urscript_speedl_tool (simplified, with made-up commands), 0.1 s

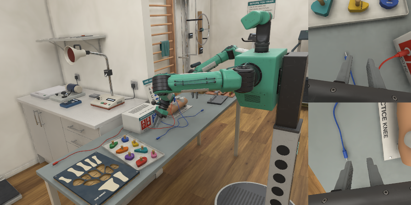R 305 614 1778, 6 99 8, -76 0 65, 28. L -40 648 1355, -45 87 -20, -39 1 92, 28. Base. Camera 747, -3 34 94, 100 8 0

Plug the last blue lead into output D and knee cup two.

right: speedl(in_tool([-0.026, -0.111, 0.110, -0.01, -0.73, 0.04]), a=5)
right: rq_move(190)
left: speedl(in_tool([-0.037, -0.057, 0.037, 0.39, 0.03, -0.65]), a=5)
left: rq_move(189)
set_base([0.000, 0.000, 0.00])
